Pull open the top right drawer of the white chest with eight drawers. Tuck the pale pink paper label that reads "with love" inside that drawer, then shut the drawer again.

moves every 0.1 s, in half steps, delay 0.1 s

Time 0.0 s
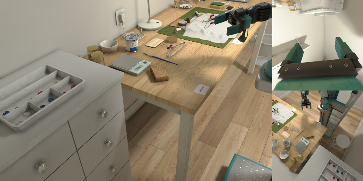C537 R584611503405518475528512405094e646542494

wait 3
Re502496510
R500502500e503494516
Re504494520
Re504494520
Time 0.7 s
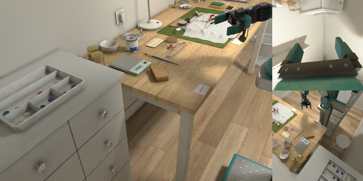C537 R584611503405518475528512405094e646542496

Re505490523
Re506490527
Re506490529
Re507492531
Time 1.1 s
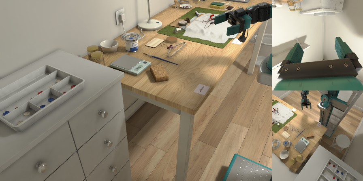C537 R584611503405518475528512405094e647540501

Re507492533
Re507492533
Re507494533
Re507494531
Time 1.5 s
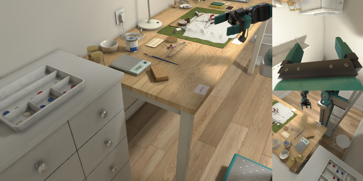C537 R584611503405517475528513405094e649538507

Re506496529
Re506496527
Re506498527
Re506498527
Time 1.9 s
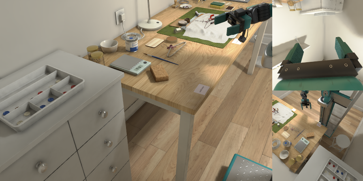C537 R584611503405518475528512405094e650538513

Re505498525
Re505498523
Re505498522
Re504498520
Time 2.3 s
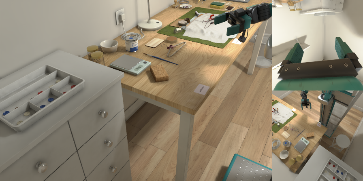C537 R584611503405518475528512405094e651537519

Re503500516
R500498500e503498512
R500498500e502498510
Re502498508
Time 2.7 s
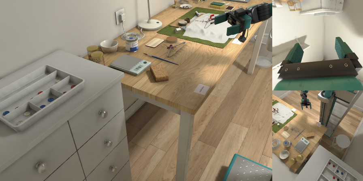C537 R584611503405518475528512405094e652537522

hold
R500498500e500498502
hold
hold
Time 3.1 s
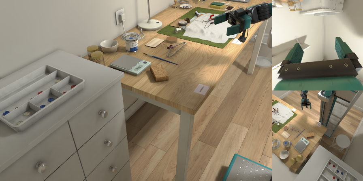C537 R584611503405518475528512405094e652537523

hold
hold
R491502494502498500500
R481506486506496501497
R462514473513494501500
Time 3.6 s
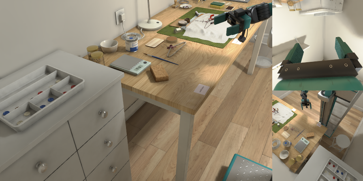C537 R583611502405518474529513405092e652537524

R447522462519492502496
R432528451525488503500
R425530446529486504497
R418532444529486504500
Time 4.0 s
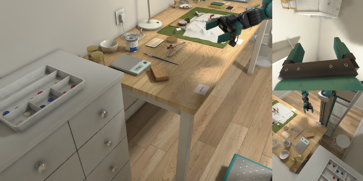C537 R571616494407520470535528410084e640542527

R418532442529486504497
R418534442529486504500
R418536440531486504496
R420536441531488504500
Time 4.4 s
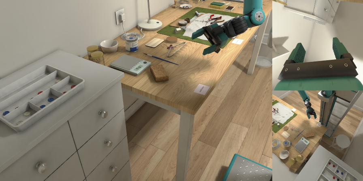C537 R555623482409524465542547422077e615550528

R417536438533488503497
R419536438533488503500
R416536434534486505496
R416536434534486505500
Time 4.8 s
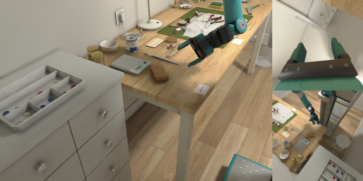C537 R538631469412531463547564440070e588556519

R418536434534488505496
R420536433534488507500
R423538435532488507497
R423538437532488507500
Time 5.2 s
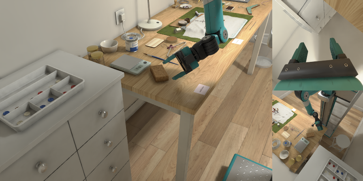C537 R523637457414535463549577459066e565559501

R420538433534488507496
R423538435535490509500
R425538436535490509500
R427538438535490509500
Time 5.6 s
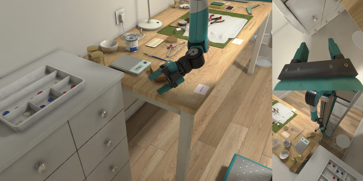C537 R505647441415539465546587486059e552561480

R426538440535490511497
R426540442535490511500
R428538448533492511500
R424536453535492511500
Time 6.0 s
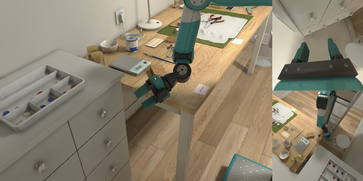C537 R492654430415541467540591508056e546563460

R424534461535494511500
R431528472531496510500
R437524481526496509500
R453516492520498506500
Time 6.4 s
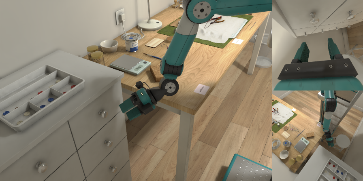C537 R477661421413541472532590531056e544568444

R471508496513500503500
R486504501506500501500
hold
hold
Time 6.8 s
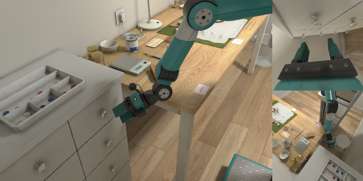C537 R470664420412541474528587541056e544572440

hold
R489502504
R477506507500500500497
R457512511
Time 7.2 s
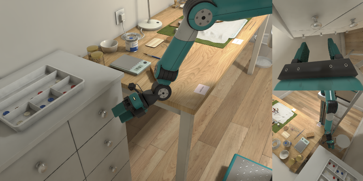C537 R469664420412541474528587541056e544573440

R444514514500500500496
R442514516
R452512514
R467508509
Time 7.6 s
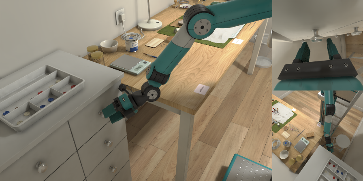C537 R458667423412541474528587541051e545581442

R482504504
R492502502
hold
hold
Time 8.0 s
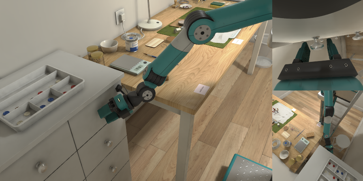C537 R455668424412541474529587541051e546586443

R502500500502500500460
R500500500502500500460
R500500500500500500460
R500500500500500500466
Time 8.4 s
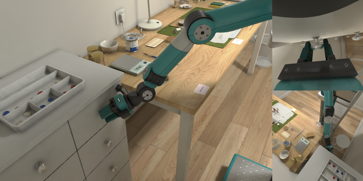C537 R455668424412541475529586541034e546586443

hold
R505500495
R514500489
R530500479
R546500468
R562500456
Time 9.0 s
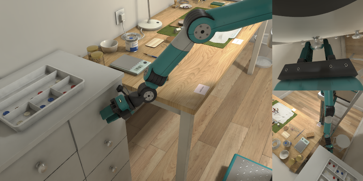C537 R457668422412541475529586541034e545584441

R571500450
R575500447
R582500442
R582500442
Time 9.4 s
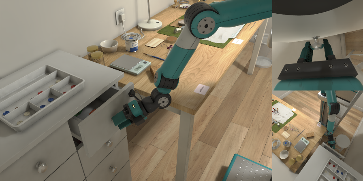C537 R471668413412541475528587541034e545576433

R584500441
R584500441
R582500444
R582502444
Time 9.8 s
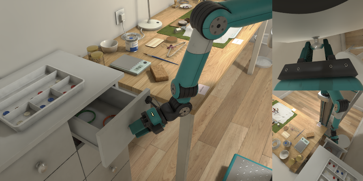C537 R487668401412541475529587540034e548571417

R579502446
R568502453
R557502461
R539500473
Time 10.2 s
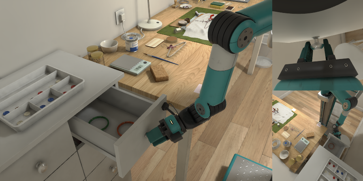C537 R502668391412540475529587540034e557573397

R527500482502496500520
R513500493
hold
R502500500
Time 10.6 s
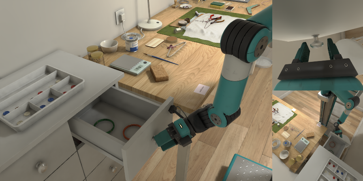C537 R508668387412540474528587541054e562575391

hold
hold
hold
R507496503
R514492507
